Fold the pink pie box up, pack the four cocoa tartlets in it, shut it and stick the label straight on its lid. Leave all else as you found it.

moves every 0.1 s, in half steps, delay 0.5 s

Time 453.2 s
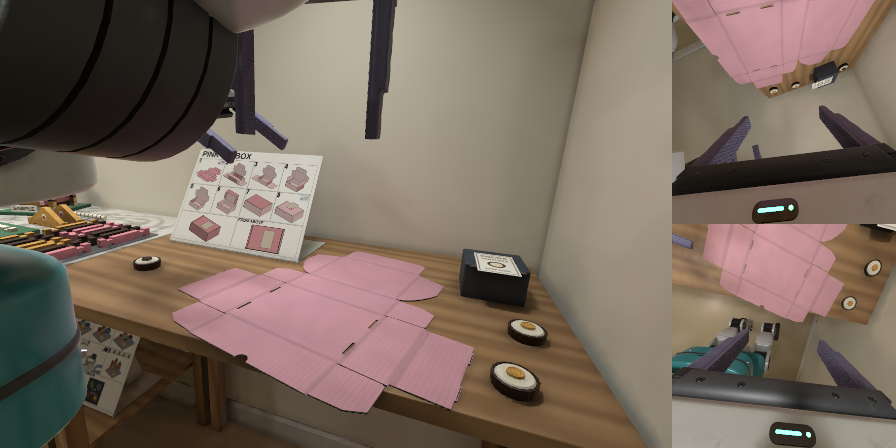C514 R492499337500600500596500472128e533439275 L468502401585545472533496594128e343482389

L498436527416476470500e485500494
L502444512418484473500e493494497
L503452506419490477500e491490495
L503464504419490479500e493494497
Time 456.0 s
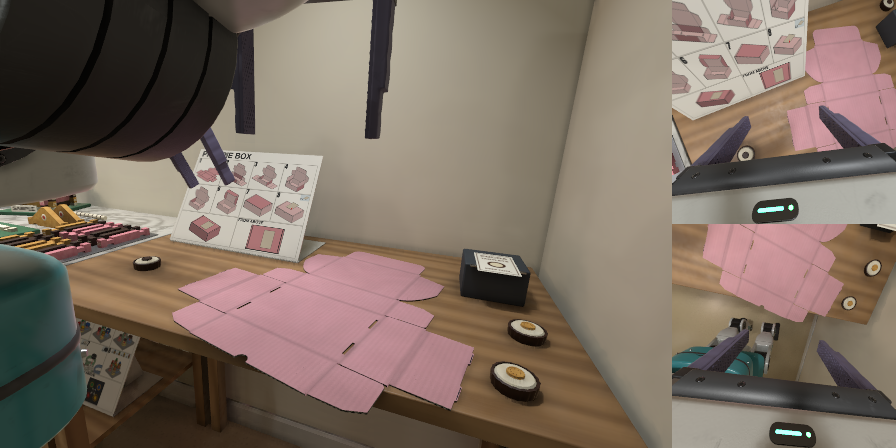C514 R492499337500600500596500472128e533439275 L429526431533592522581484444128e338471385

L465494486489488516500
L472494489490490514500
L478496490491492510500
L484498491493494507500
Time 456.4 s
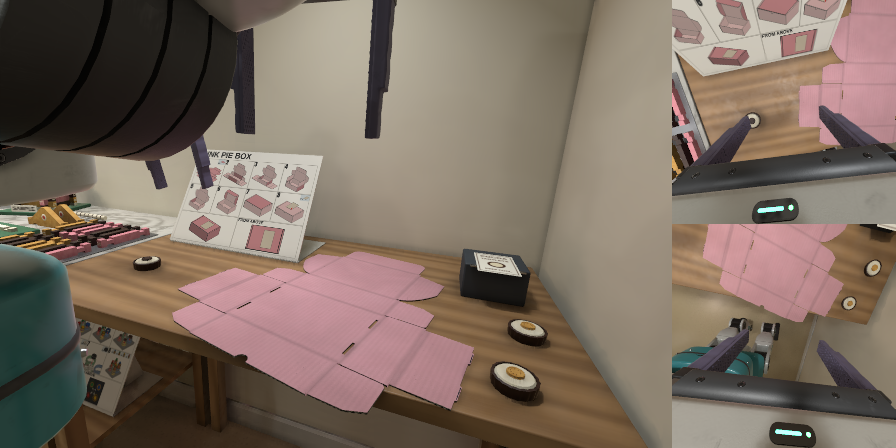C514 R492499337500600500596500472128e533438275 L415527426513599509592492462128e341469385

L489498494497496505500
L496498499498498502500
hold
L500500500
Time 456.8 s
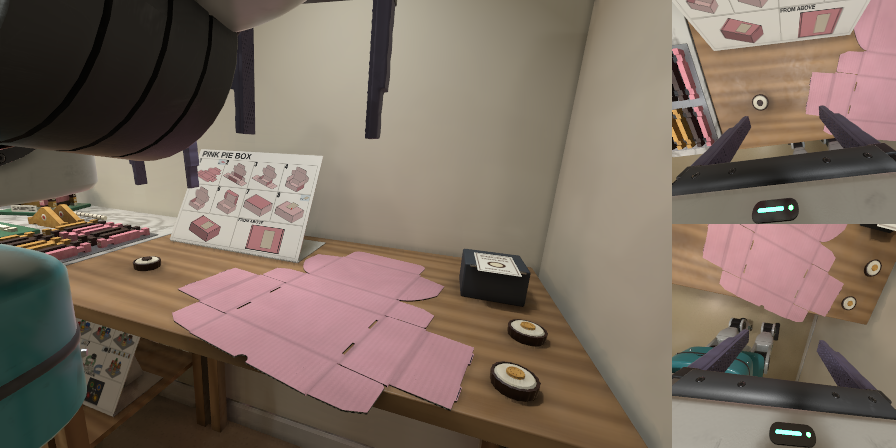C514 R492499337500600500596500472128e533438275 L409526423503600502595498470128e342468385

hold
hold
hold
R498500500500502502500
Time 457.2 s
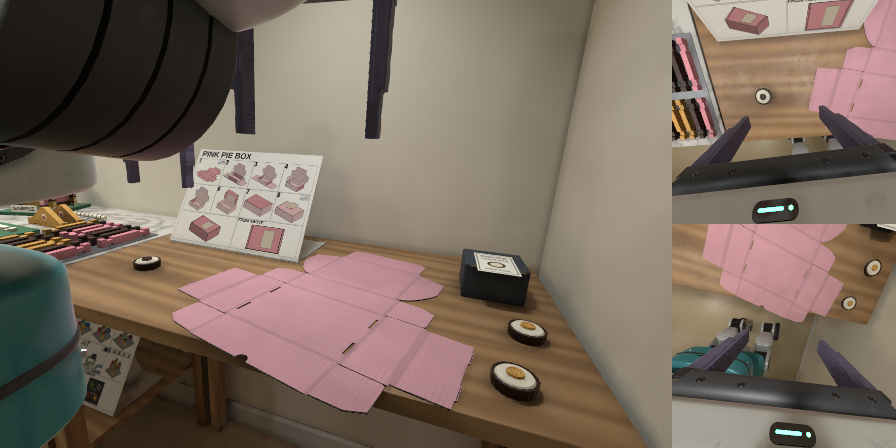C514 R492499337500600500596500472128e533438275 L407526422500600500596500472128e343467385

R494500503501506506500
R492502503502512512500
R489502506505516515500e509512484
R483500509505520519500e509514480
R480498512504524526500e513520482
R476496516505530532500e517526479
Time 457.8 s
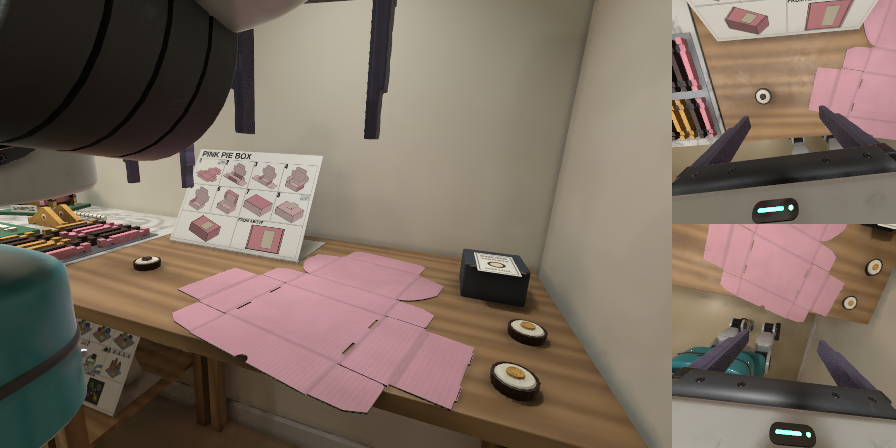C514 R491499337499600500596501471128e533439275 L407526422500600500596500472128e342467385

R475492519504534536500e518528477
R471486521503538540500e518532475
R468480528502542546500e520540474
R469472534501544553500e522546474
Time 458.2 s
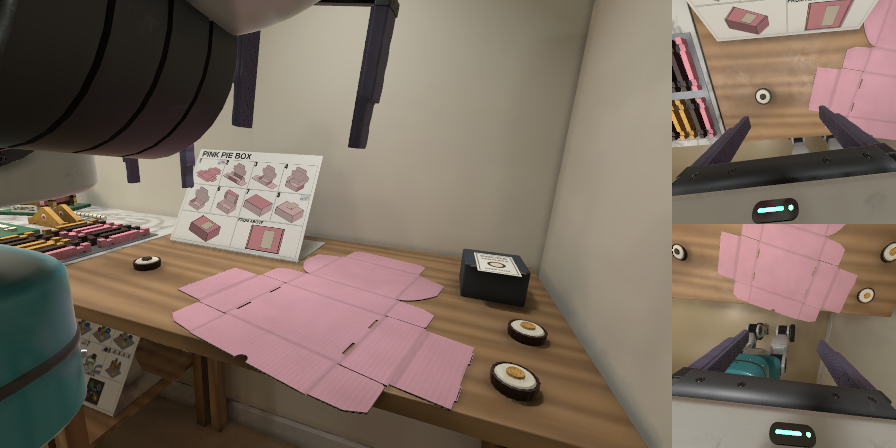C514 R488499339486599505590515458128e535441272 L407526422500600500596500472128e342467385

R472464539498546559500e524552476
R475454545493548564500e525558480
R482446548490548571500e523564482
R491438552484546576500e524568484
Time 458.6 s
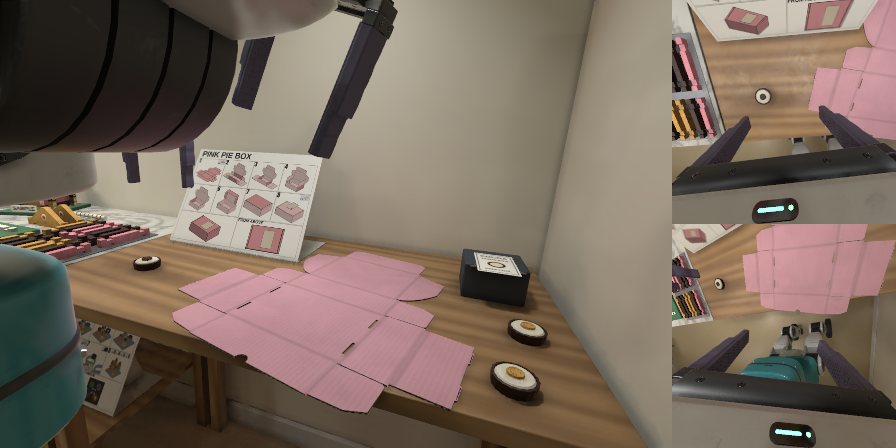C514 R482497344460590515567540437128e539447267 L407526422500600500596500472128e342467385

R502434557480544583500e523574492
R512432561474542588500e522580498
R521432563467538593500e519580505
R532440568462534596500e517584515
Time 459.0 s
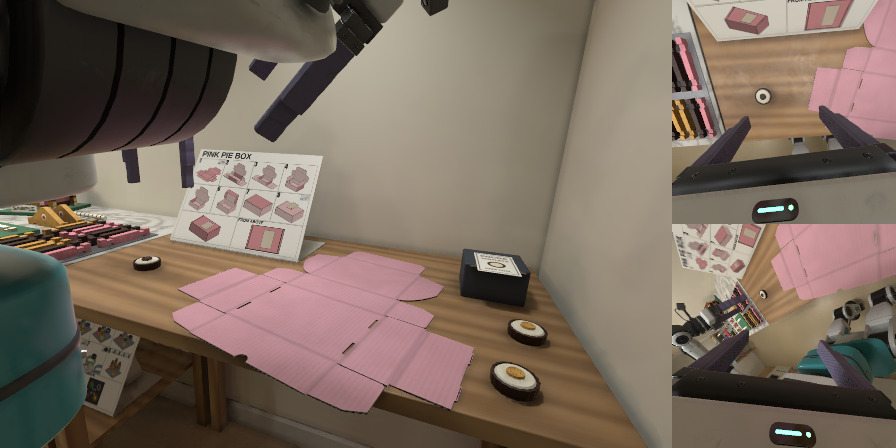C514 R476486354428560535508557418128e546462260 L407526422500600500596500472128e342467385

R539452573456528599500
R542468578451520604500e510584537
R539490585443512605500e506584548 Le500504502
R530508590435504608500e502578559
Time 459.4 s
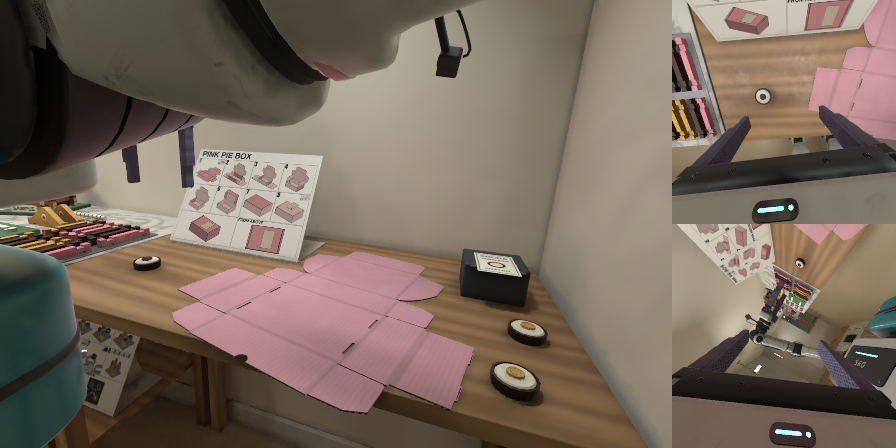C514 R477473366417521551456530416128e549475260 L407526422500600500596500472128e342467385

R522524592426500614500e498568557
R520530580420496615500
R526528556422494613500
R533530537424494612500
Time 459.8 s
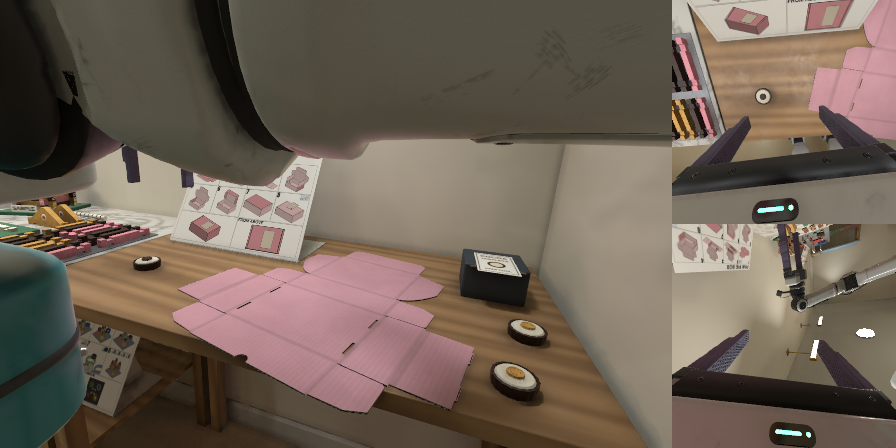C514 R487464384430477568450447431128e552498268 L407526422500600500596500472128e342468385

R534536523423494610500
R526544510425494608500
R511558504424496602500
R491578506425496582500
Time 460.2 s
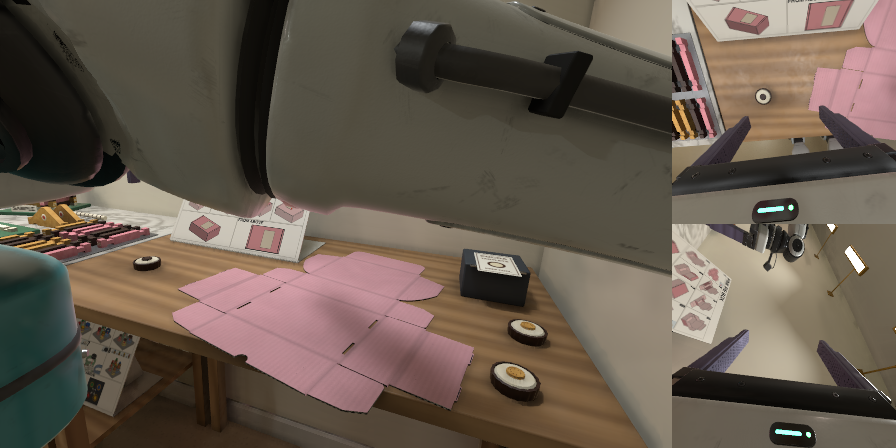C514 R492470402453471583524405480128e552509278 L407526422500600500596500472128e342468385

R470586513436494543500
R459580519453490508500
R450572517464486490500e498496557
R447568509466484481500e498482559
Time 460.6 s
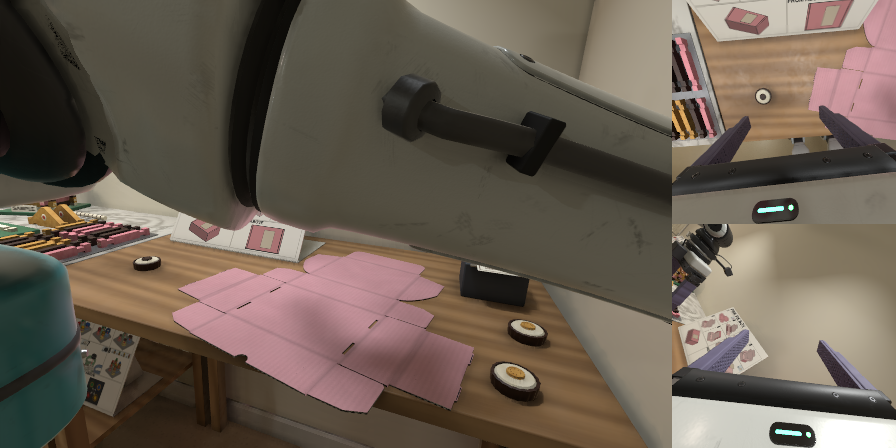C514 R497478405466487593583448523128e551512278 L407526422500600500596500472128e342468385

R447564499468482479500e498476557
R450562490470478477500e497470553
R453560484469476475500e495466554
R458554477471476472500e493464552
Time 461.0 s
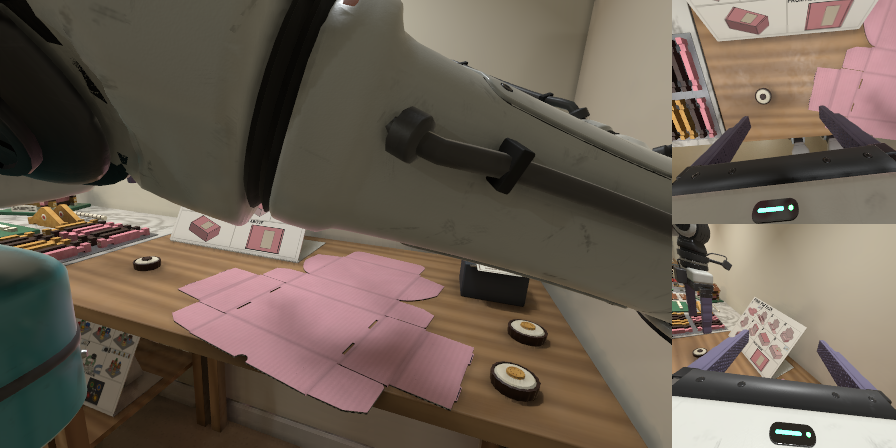C514 R490496408461519590590487542128e550514285 L407526422500600500596500472128e342468385

R466550469473476470500e492462546
R476546464473478470500e491458542
R485540460473478470500e491452540
R493534459475478470500e488450537
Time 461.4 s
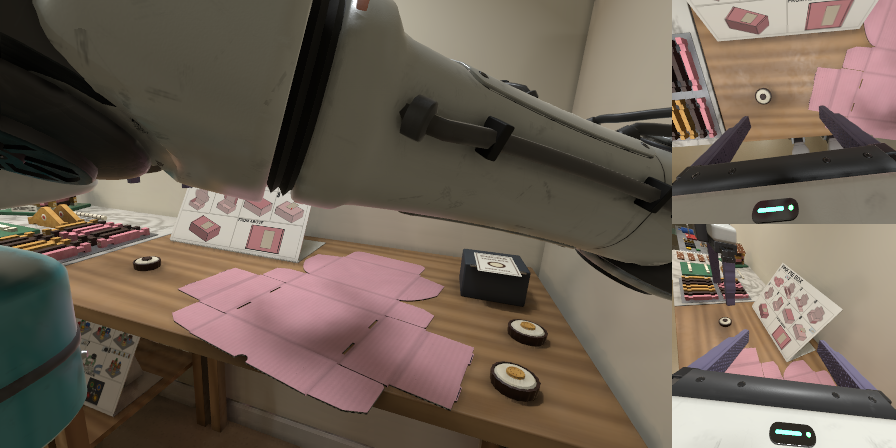C514 R478511407454547575580485558128e550509298 L407526422500600500596500472128e342468385

R501528459477480470500e489450532
R509524460477480471500e488450526 Le500502500
R517518459477482473500e486452523
R522510462479484473500e487450518
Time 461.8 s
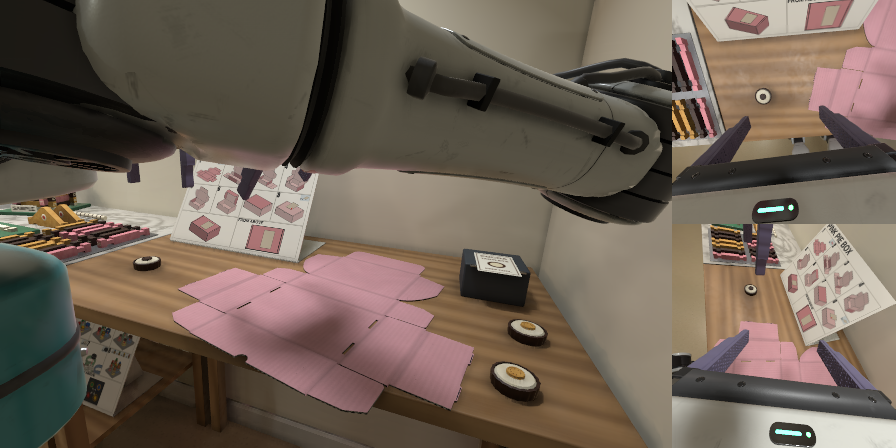C514 R471522400455571554564483575128e548500308 L407526422500600500596500472128e342468385

R524508461480486475500e487456516
R526502463482488477500e486454513
R527500467482490479500e486458511
R528496471484492480500e487464508
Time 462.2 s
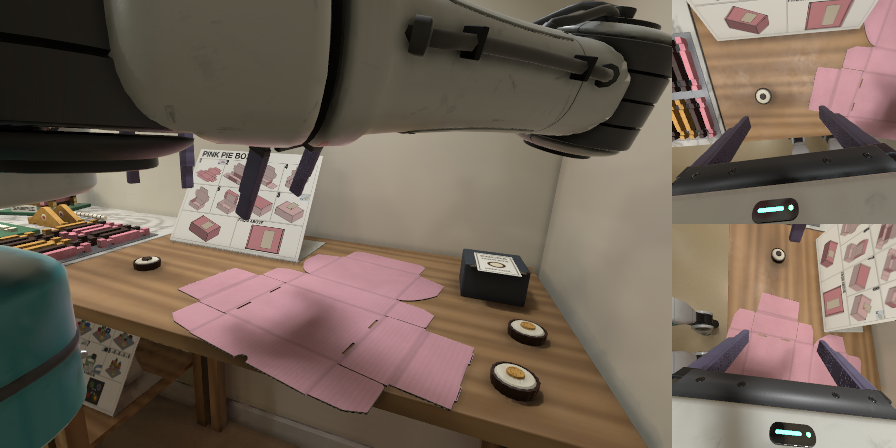C514 R473528389468590531546486588128e545486316 L407526422500600500596500472128e342468385

R526494473487492482500e489468506
R524492476487494484500e490470504
R523492478487496486500e490476504
R519492483490496490500e492480501
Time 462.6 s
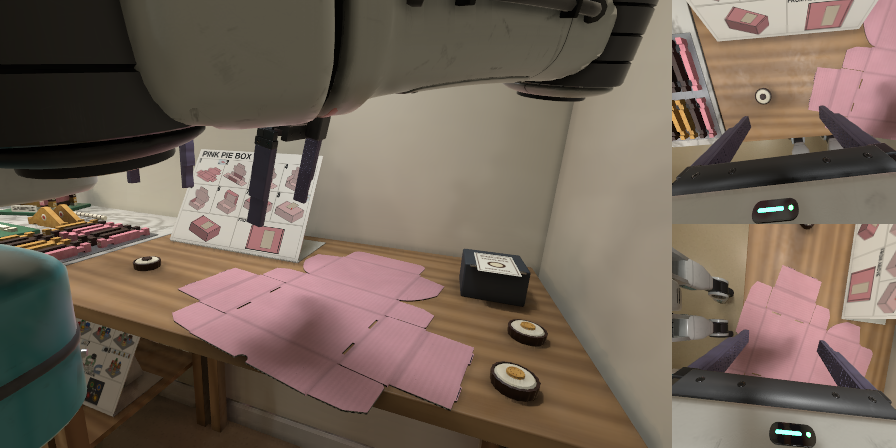C514 R478529382481597517536491593128e543479318 L407526422500600500596500472128e342468385

R516492487492496491500e494480499
R510494490495498493500e496484499
R507496493e496490501
R503498495498500498500
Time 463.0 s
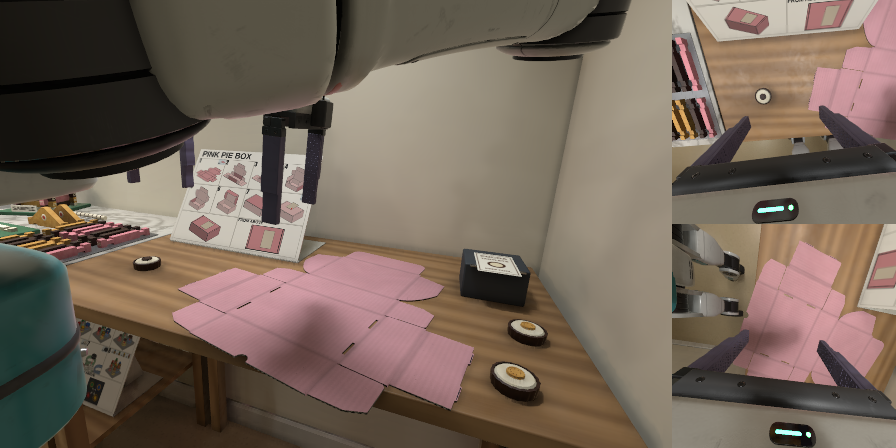C514 R484528376493600506530497595128e540471319 L407526422500600500596500472128e342468385

hold
hold
R477500506
R454500514
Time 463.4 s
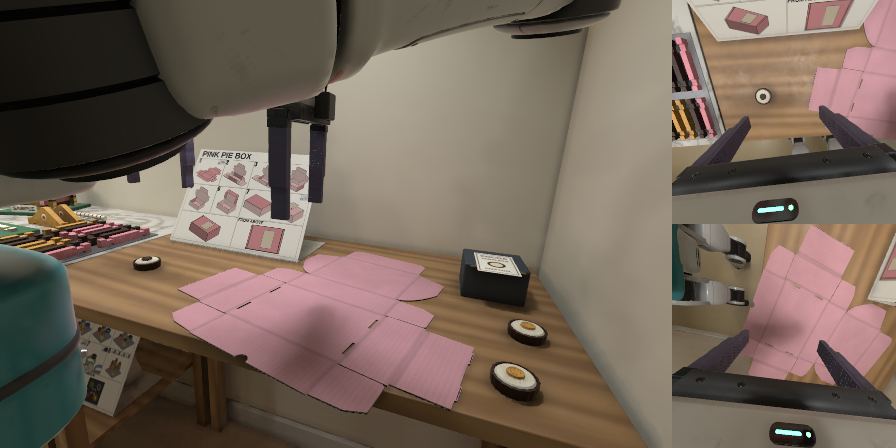C514 R487526374499600501528500596128e539467319 L407526422500600500596500472128e342468385

R446500517
R450500515
R469500507
hold
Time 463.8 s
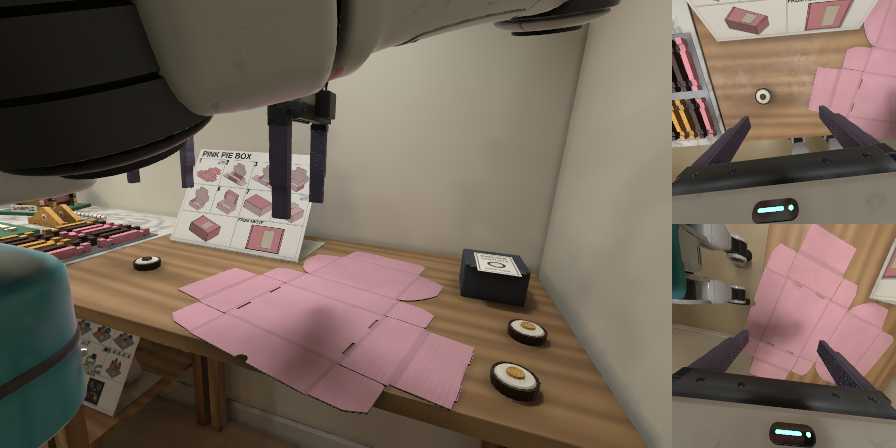C514 R485526374500600500528500596128e538466321 L407526422500600500596500472128e342468386

hold
hold
B500500499
B500500493
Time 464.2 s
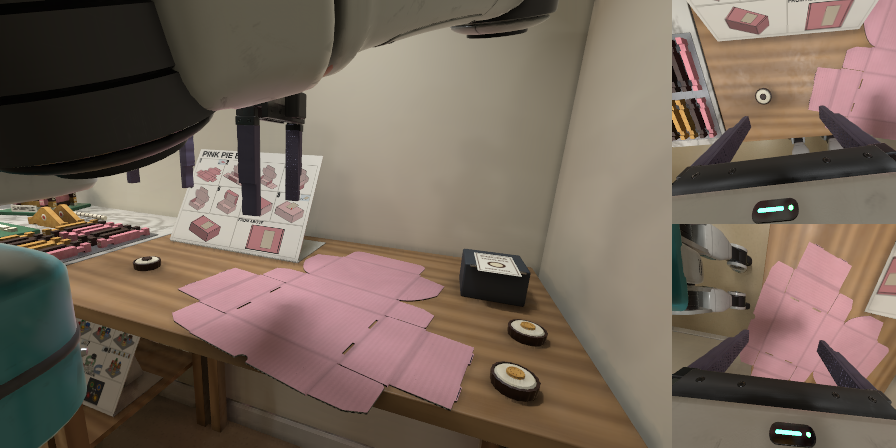C514 R475526376500600500528500596128e532465328 L407526422500600500596500472128e342468386

B500500480
L502500500 B500500466
L504500499 B500500454
R502500500 L504500499 B500500443
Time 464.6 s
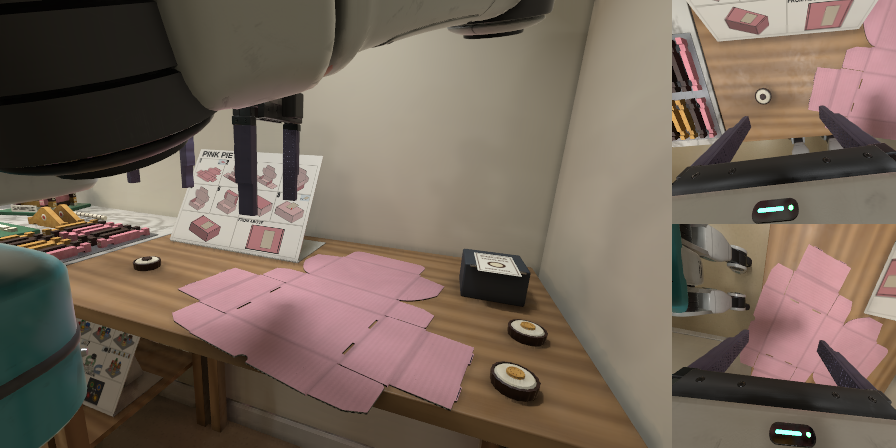C514 R475526376500600500528500596128e532465328 L407526422500600500596500472128e342468386

B500500435
R502500498 B500500431
B500500429
L500500500 B500500430
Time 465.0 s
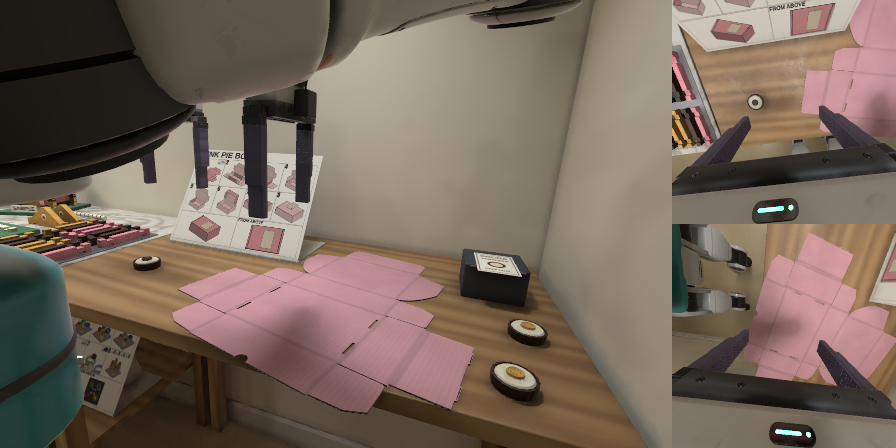C514 R482526372500600500535500594128e534465321 L418526422500600500594500465128e348468390

B500500433
B500500440
B500500449
B500500461
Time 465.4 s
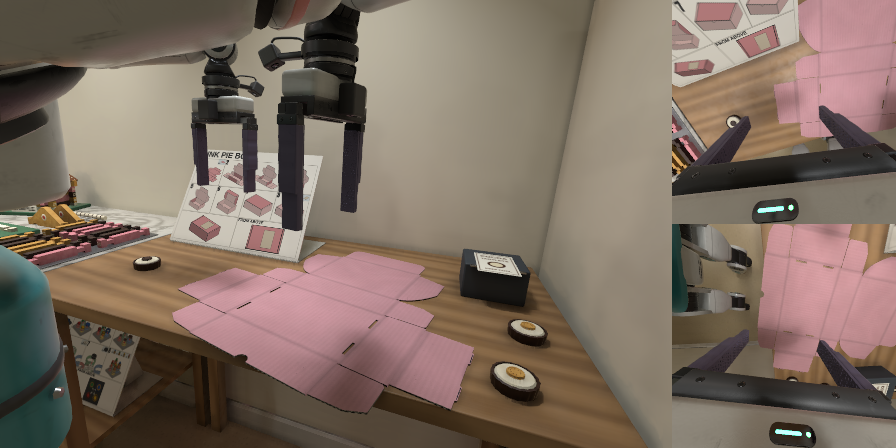C514 R498526356500600500553500585128e539465297 L446526419500600500585500447128e370468400

R498500502 L498500500 B500500474
B500500488
R498500502 L496500503 B495500504
B483500522
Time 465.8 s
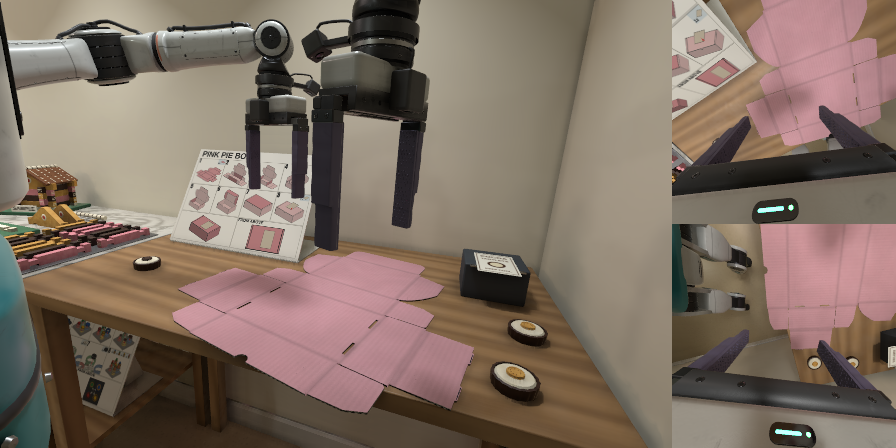C514 R511526338500600500569500572128e539465270 L472526410500600500572500431128e396468407

R496498501 B469499539
R494496499 L493496497 B459498552
L494496499 B454498558
B455498557
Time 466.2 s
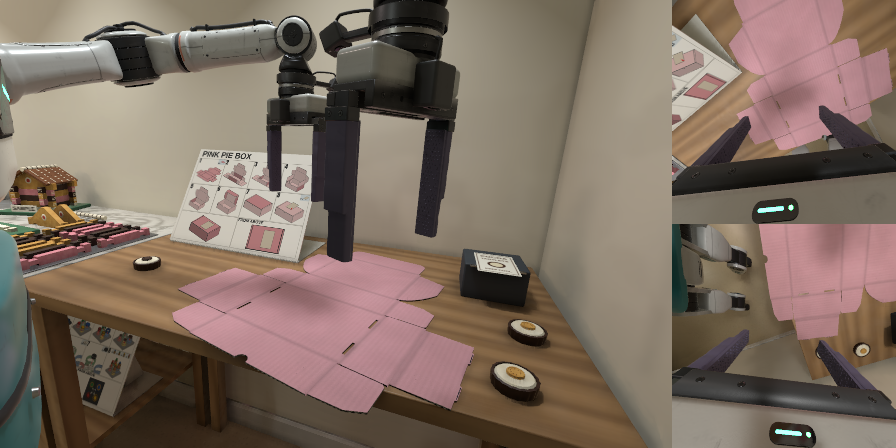C514 R514526331500600500574500568128e537465260 L480526405500600500568500426128e406468408

B461498549
B472498536
L506502501 B487499518
hold
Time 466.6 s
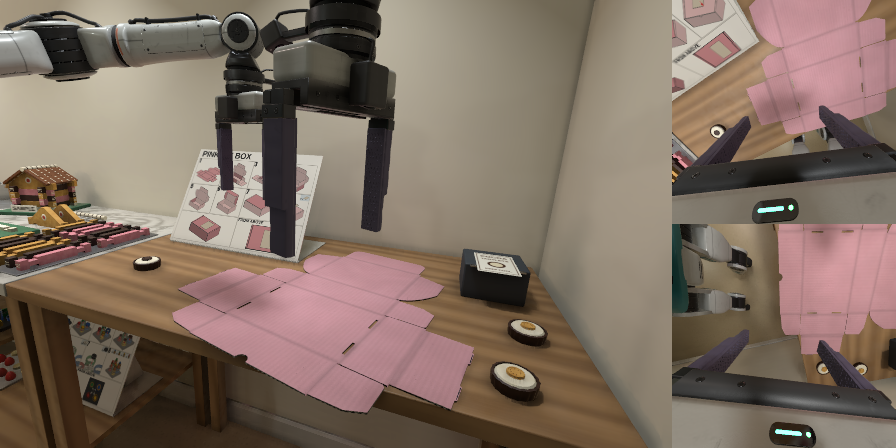C514 R497526334500600500564500577128e531465265 L453526403500600500577500436128e384468398

R505504503 L507504503
R502500500500500500500
hold
hold
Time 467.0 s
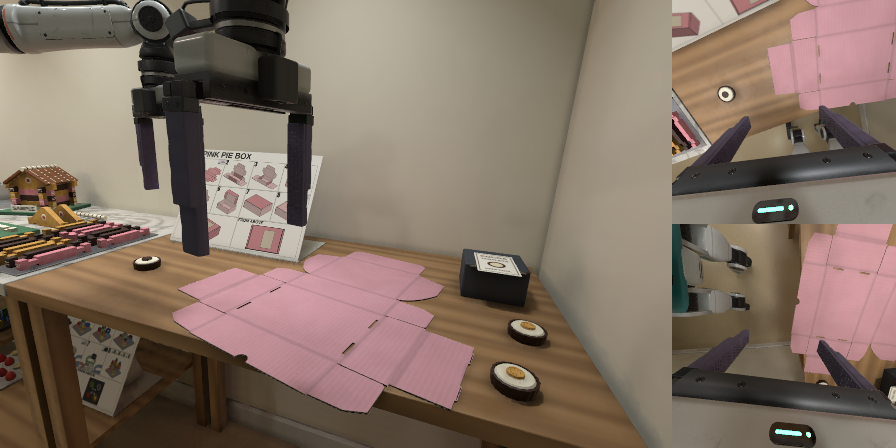C514 R478526333500600500553500585128e520465271 L426525395501600500585499447128e354468379

hold
R505534515502500500500 L535528500502500500500
R509566531502500498487 L567554501
R514580536502500498500 L581564500502500498500
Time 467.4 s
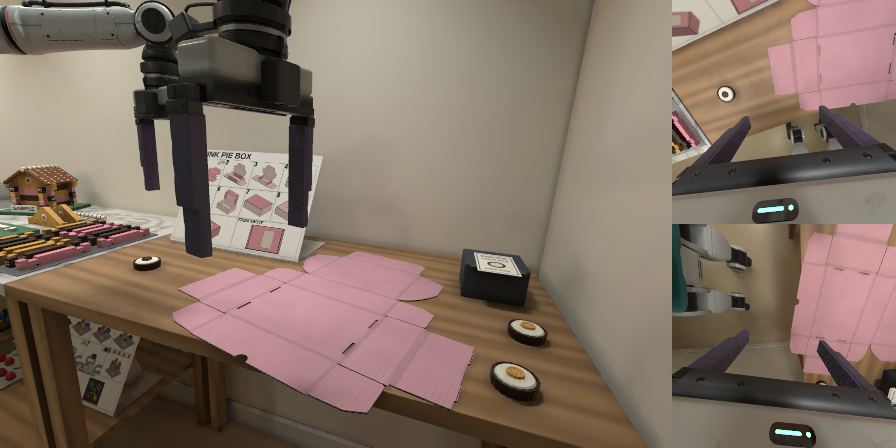C514 R479526333500600500553500585128e520465271 L427526396500600500585500447128e354468379

R512578534504500499462 L579562501504500497500
R508576533506500499500e497532521 L577562501506500497500
R510576535504500497500e494528523 L579562501
R512576534504498497500e494534523 L579562501504500497500
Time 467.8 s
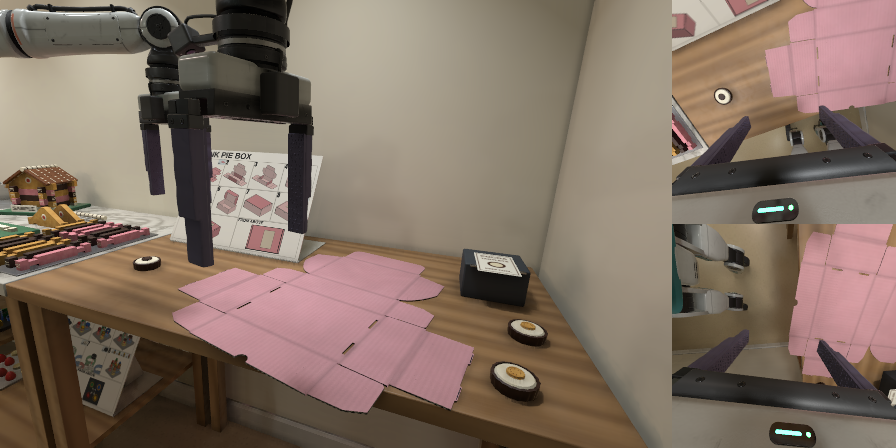C514 R480533337501600501553499585128e520469273 L434532396500600501585500447128e361471379

R512570533e495534519 L579562501505500495500
R505542519504500499500 L579562501
R501512506 L573558502506500497500
L547536500
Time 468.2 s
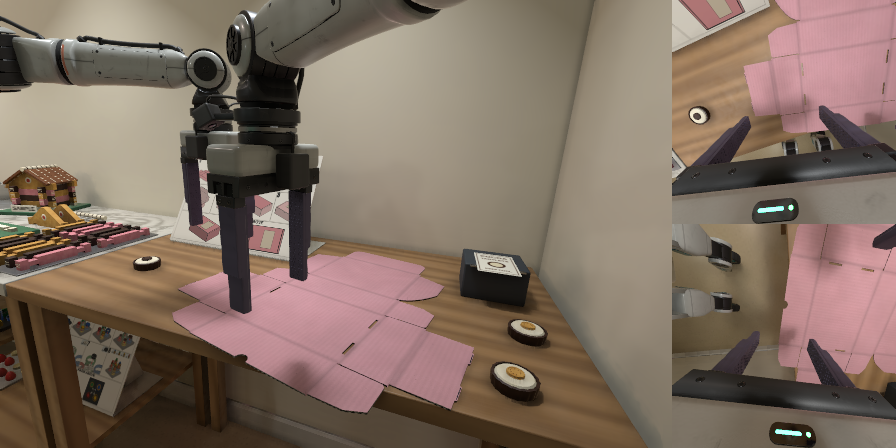C514 R482548343502600503553497585090e520475277 L449544396501600502585500447128e373476377

hold
hold
hold
hold
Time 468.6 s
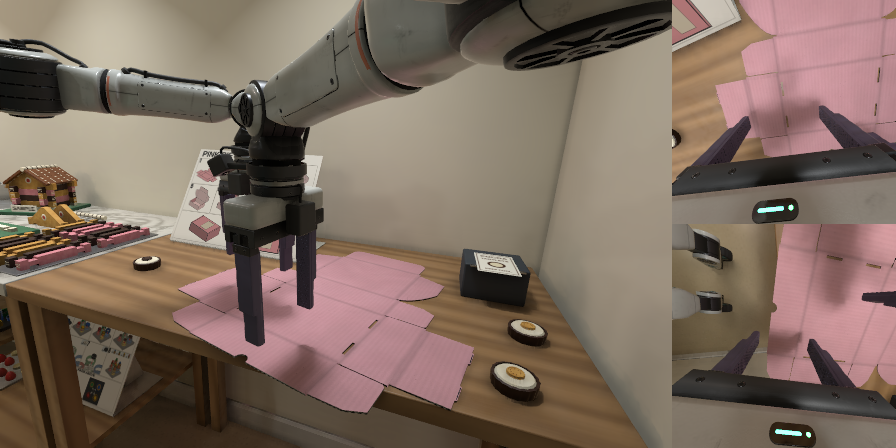C514 R484560349503600505553495585090e519481281 L467558396503600504585500447128e391484371

hold
L502500502
hold
L502500500
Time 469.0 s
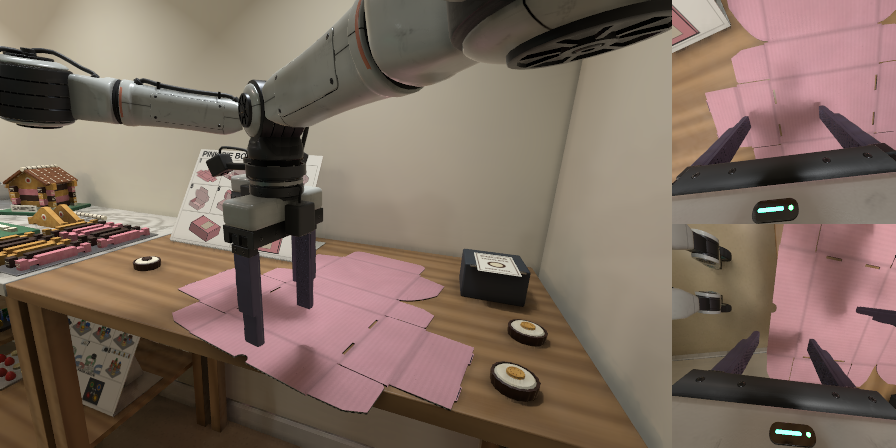C514 R484560349503600505553494585090e519481281 L470561396503600506585500447128e398488367

hold
hold
R503544504 L500542500502500498500
R506584509 L500580500
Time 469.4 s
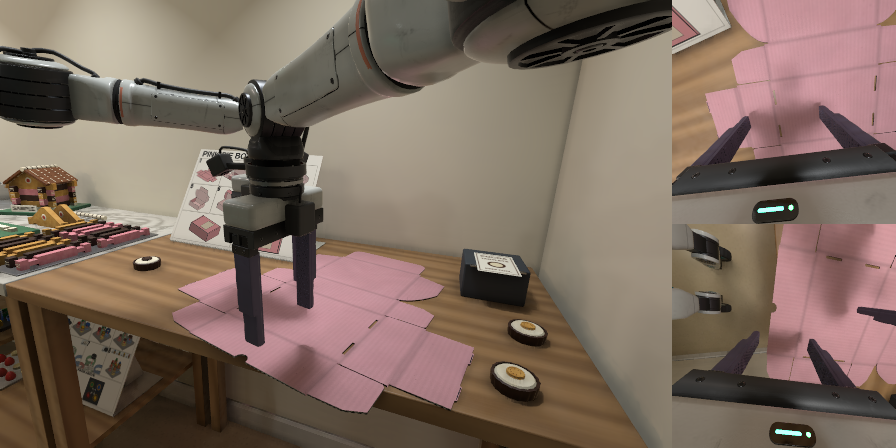C514 R484560349503600505553494585090e519481281 L471561396504600506585500447128e398488367

R506576509 L500572502e499530496
R505544507 L502540502502500500500
R508518511 L500530498504500497500
R511504518 L500532498504500497500
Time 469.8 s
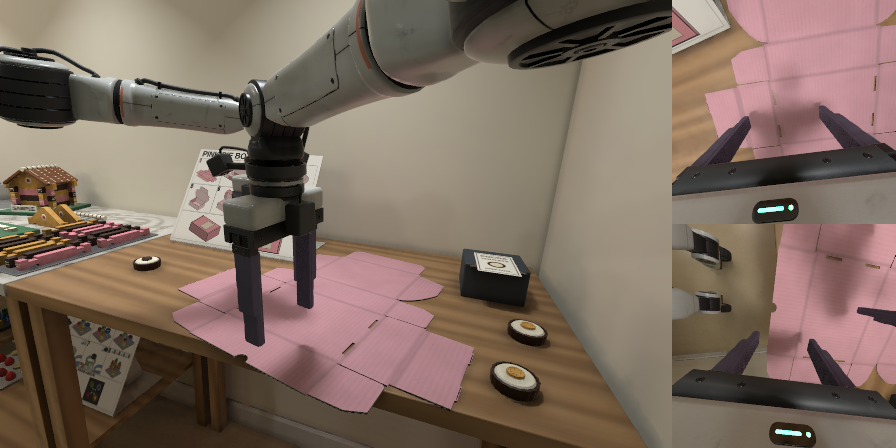C514 R484561349503600505553494585090e519481281 L471561396504600506585500447128e398488366

R507496515 L498532500
R504490511
R506482511
R506476513
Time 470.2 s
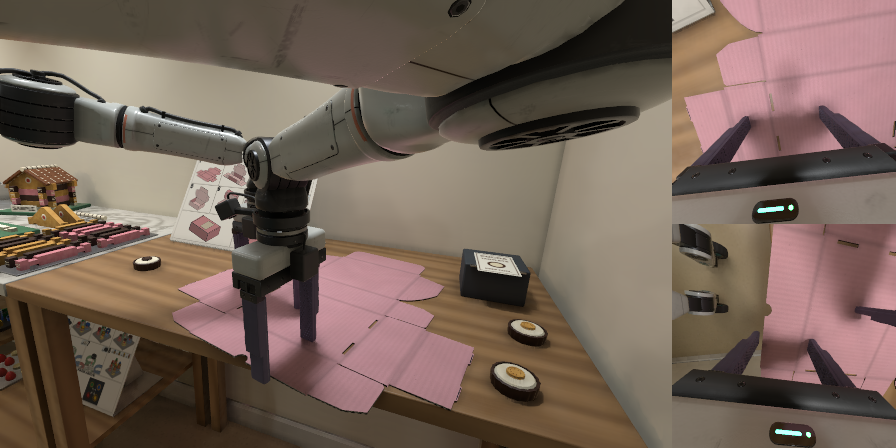C514 R486575351503600505553494585090e518489284 L471575396505600508585500447128e398495367

R509470517
R506472511
R497498496e501488496
R489526484
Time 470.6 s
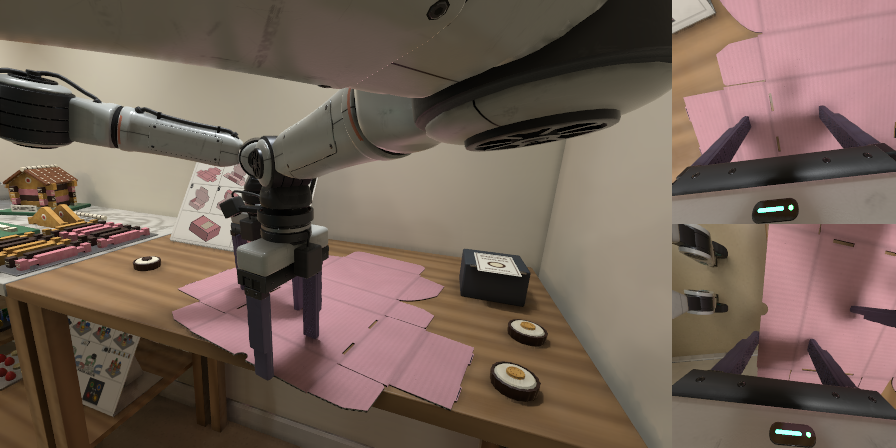C514 R486574352503600504553495585091e517489284 L471575396506599509585500447128e397495367

R491534485
R497532492
R503520506
R509504517
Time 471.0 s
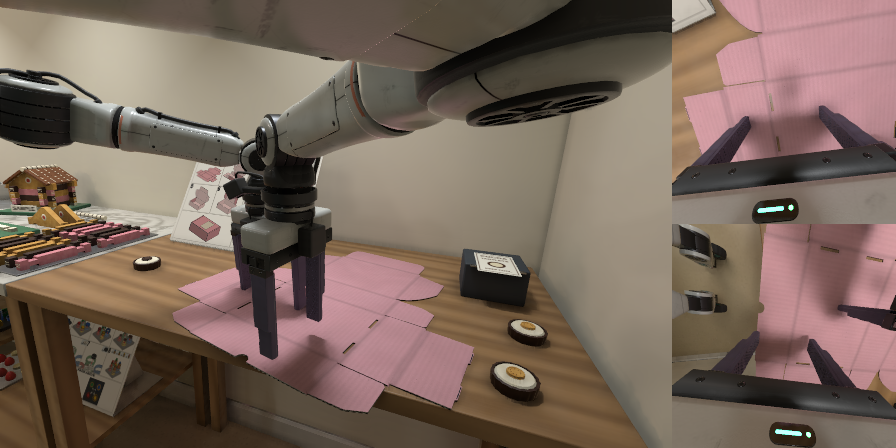C514 R487568354503600505553494585090e517486284 L471575396506599509585500447128e398495367

R509488517
R508478511
R508470511
R511466514
